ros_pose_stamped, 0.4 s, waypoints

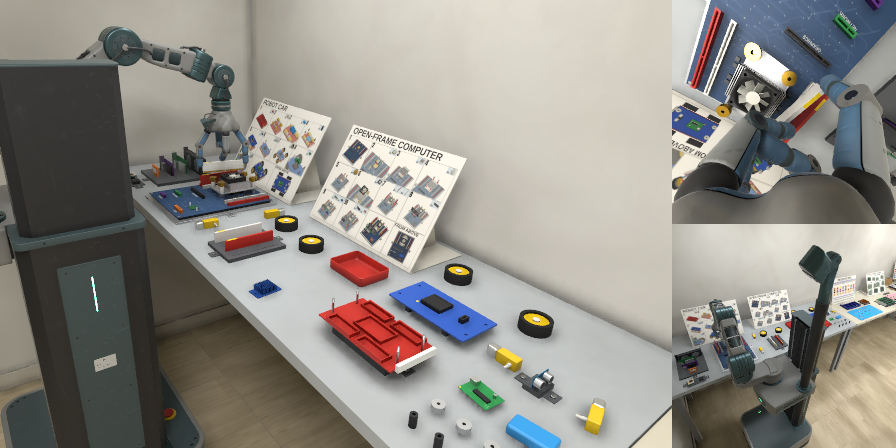R 205 -500 113, 0 0 -100, 98 -17 0, 0, tips 0 8 146, 74 0 161, 0 -22 99, -73 0 161. Base. Camera -1248 165 558, 73 -57 -39, -60 -80 5
pose: {position: {x: 0.2046, y: -0.4997, z: 0.1128}, orientation: {x: -0.766, y: -0.643, z: 0.000, w: 0.003}}
gripper: {position: 0.0000}
thumb: {thumb_x: 0.0000, thumb_y: 0.0076, thumb_z: 0.1458}
index: {index_x: 0.0736, index_y: 0.0000, index_z: 0.1613}
middle: {middle_x: 0.0000, middle_y: -0.0218, middle_z: 0.0987}
ring: {ring_x: -0.0730, ring_y: 0.0000, ring_z: 0.1608}
base: {forward: 0.0000, left: 0.0000, turn_left: 0.000}

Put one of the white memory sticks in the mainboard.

pose: {position: {x: 0.2301, y: -0.5074, z: 0.0807}, orientation: {x: -0.710, y: -0.704, z: -0.001, w: -0.001}}
thumb: {thumb_x: 0.0000, thumb_y: 0.0098, thumb_z: 0.1439}
index: {index_x: 0.0543, index_y: 0.0000, index_z: 0.1629}
middle: {middle_x: 0.0000, middle_y: -0.0239, middle_z: 0.0988}
ring: {ring_x: -0.0541, ring_y: 0.0000, ring_z: 0.1618}
base: {forward: 0.0005, left: 0.0000, turn_left: -0.001}
